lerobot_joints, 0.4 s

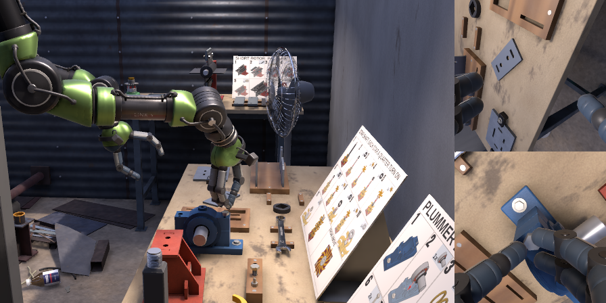R joints -21 9 76 26 -54 137, 526 -8 927, -1 -1 -100, -57 -82 1, 4, tips 0 -12 146, 12 10 147, -12 10 147. L joints 3 -42 116 1 -68 10, 282 244 938, 70 14 -70, -68 -19 -71, 80, tips 0 50 145, 12 -48 146, -12 -48 146. Torso joints 839. Base. Camera 599 -1113 1350, -6 96 -27, 100 7 0
{"right_j1.pos": -21.3, "right_j2.pos": 9.2, "right_j3.pos": 76.2, "right_j4.pos": 25.6, "right_j5.pos": -53.9, "right_j6.pos": 136.9, "right_grip.pos": 3, "right_thumb_x.pos": 0.0, "right_thumb_y.pos": -11.6, "right_thumb_z.pos": 145.9, "right_index_x.pos": 11.5, "right_index_y.pos": 9.8, "right_index_z.pos": 146.6, "right_middle_x.pos": -11.5, "right_middle_y.pos": 10.0, "right_middle_z.pos": 146.8, "left_j1.pos": 3.1, "left_j2.pos": -42.2, "left_j3.pos": 115.9, "left_j4.pos": 1.4, "left_j5.pos": -68.0, "left_j6.pos": 10.1, "left_grip.pos": 64, "left_thumb_x.pos": 0.0, "left_thumb_y.pos": 49.7, "left_thumb_z.pos": 145.0, "left_index_x.pos": 11.5, "left_index_y.pos": -47.5, "left_index_z.pos": 146.5, "left_middle_x.pos": -11.5, "left_middle_y.pos": -47.8, "left_middle_z.pos": 146.4, "t1.pos": 839.3, "forward.pos": 0.0, "left.pos": 0.0, "turn_left.pos": 0.0}

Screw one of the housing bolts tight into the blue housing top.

{"right_j1.pos": -17.8, "right_j2.pos": 21.3, "right_j3.pos": 57.2, "right_j4.pos": 39.1, "right_j5.pos": -87.7, "right_j6.pos": 74.8, "right_grip.pos": 3, "right_thumb_x.pos": 0.0, "right_thumb_y.pos": -11.7, "right_thumb_z.pos": 145.8, "right_index_x.pos": 11.5, "right_index_y.pos": 10.1, "right_index_z.pos": 146.8, "right_middle_x.pos": -11.5, "right_middle_y.pos": 9.7, "right_middle_z.pos": 146.9, "left_j1.pos": 3.2, "left_j2.pos": -42.2, "left_j3.pos": 115.8, "left_j4.pos": 1.4, "left_j5.pos": -68.0, "left_j6.pos": 10.0, "left_grip.pos": 64, "left_thumb_x.pos": 0.0, "left_thumb_y.pos": 49.5, "left_thumb_z.pos": 145.0, "left_index_x.pos": 11.5, "left_index_y.pos": -47.8, "left_index_z.pos": 146.5, "left_middle_x.pos": -11.5, "left_middle_y.pos": -48.0, "left_middle_z.pos": 146.4, "t1.pos": 839.3, "forward.pos": 0.1, "left.pos": -0.1, "turn_left.pos": 0.0}
